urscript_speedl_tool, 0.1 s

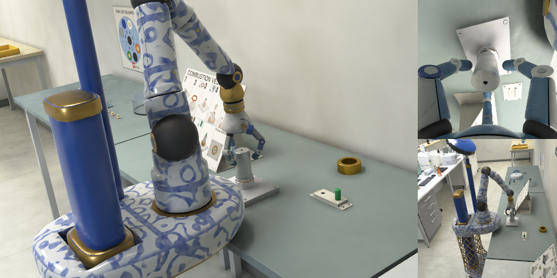R 25 603 1406, 4 100 0, -99 4 14, 60, tips 0 -37 139, 33 19 140, -33 19 140. Base. Camera 715, -4 35 93, 99 12 0

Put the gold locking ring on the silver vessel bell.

speedl(in_tool([-0.001, -0.001, -0.029, 0.00, 0.00, 0.00]), a=5)
rq_move(147)
set_thumb([0.000, 0.000, 0.000])
set_index([0.000, 0.000, 0.000])
set_middle([0.000, 0.000, 0.000])
set_base([0.000, 0.000, 0.00])
